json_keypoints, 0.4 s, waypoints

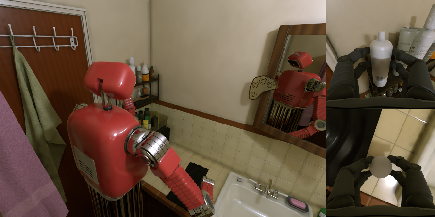R 497 -313 60, 35 17 -92, 42 -91 0, 28, tips 19 -21 145, 18 23 146, -18 24 146, -18 -23 146. L 435 489 845, 47 87 -12, 88 -47 0, 42, tips 18 29 146, 18 -28 146, -18 -27 146, -18 29 146. Camera -362 -559 1106, 74 54 -39, 59 -80 2
{"right": {"points": [454.7, -333.2, 170.9, 486.5, -291.5, 60.3, 506.8, -335.0, 60.2], "thumb": [18.9, -21.3, 145.2], "index": [18.4, 22.7, 145.7], "middle": [-18.4, 24.3, 146.2], "ring": [-18.4, -23.4, 145.9]}, "left": {"points": [378.6, 384.4, 859.7, 462.1, 474.7, 845.1, 407.8, 503.9, 845.0], "thumb": [18.4, 29.5, 145.6], "index": [18.4, -28.1, 145.9], "middle": [-18.4, -27.5, 145.9], "ring": [-18.4, 29.1, 145.9]}}

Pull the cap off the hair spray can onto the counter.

{"right": {"points": [454.1, -334.3, 146.0, 489.8, -298.2, 36.0, 504.4, -328.5, 35.9], "thumb": [18.5, 6.4, 131.4], "index": [20.4, -20.2, 122.7], "middle": [-16.4, -20.6, 120.2], "ring": [-16.4, 20.6, 120.8]}, "left": {"points": [377.2, 385.2, 850.5, 453.7, 479.5, 836.5, 412.5, 501.4, 836.3], "thumb": [18.4, -1.6, 133.6], "index": [18.4, 16.8, 122.0], "middle": [-18.4, 17.2, 123.0], "ring": [-18.4, -16.0, 123.1]}}
